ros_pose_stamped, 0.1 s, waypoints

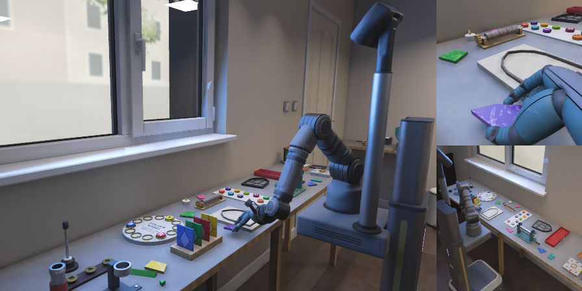R 359 323 32, 63 37 -68, 50 -86 0, 20, tips 13 16 104, 13 60 105, 5 36 55. Base. Camera -247 1256 524, 59 -79 -16, -80 -60 2
pose: {position: {x: 0.3588, y: 0.3227, z: 0.0319}, orientation: {x: -0.885, y: -0.239, z: -0.385, w: 0.104}}
gripper: {position: 0.0196}
thumb: {thumb_x: 0.0133, thumb_y: 0.0160, thumb_z: 0.1043}
index: {index_x: 0.0125, index_y: 0.0599, index_z: 0.1053}
middle: {middle_x: 0.0053, middle_y: 0.0364, middle_z: 0.0552}
base: {forward: 0.0000, left: 0.0000, turn_left: 0.000}

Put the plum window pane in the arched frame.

pose: {position: {x: 0.3859, y: 0.2858, z: 0.0815}, orientation: {x: -0.885, y: -0.242, z: -0.382, w: 0.105}}
gripper: {position: 0.0048}
thumb: {thumb_x: 0.0125, thumb_y: 0.0218, thumb_z: 0.1034}
index: {index_x: 0.0131, index_y: 0.0546, index_z: 0.1041}
middle: {middle_x: 0.0053, middle_y: 0.0364, middle_z: 0.0551}
